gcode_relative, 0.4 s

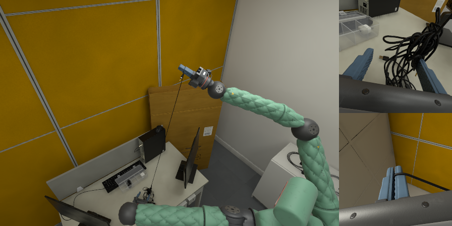R 479 586 1292, 16 88 44, 47 32 -82, 2. L 416 847 116, 95 -14 -29, -14 -99 2, 77. Camera -384 524 1702, 77 11 -63, 14 -99 1

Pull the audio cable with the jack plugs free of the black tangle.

T1 G91 G1 X-0.2 Y-2.8 Z3.2 A0.0 B0.0 C0.0 S0.0
T2 G91 G1 X30.1 Y15.7 Z4.9 A0.0 B0.0 C0.0 S76.7
